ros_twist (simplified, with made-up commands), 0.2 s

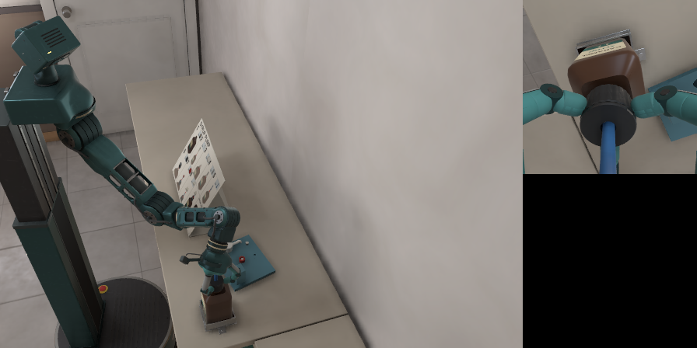R 472 -347 175, 1 0 -100, 55 83 0, 43, tips 0 -32 137, 25 15 136, -25 14 135. Base. Camera 463 -1207 1377, 12 75 -66, 99 -13 3

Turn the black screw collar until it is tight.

twist: {linear: {x: 0.000, y: 0.000, z: 0.000}, angular: {x: 0.03, y: 0.01, z: -0.01}}
gripper: {position: 0.044}
thumb: {thumb_x: 0.000, thumb_y: -0.015, thumb_z: 0.007}
index: {index_x: 0.023, index_y: 0.010, index_z: 0.003}
middle: {middle_x: -0.017, middle_y: 0.007, middle_z: 0.003}
cmd_vel: {linear: {x: 0.000, y: 0.000}, angular: {z: 0.00}}
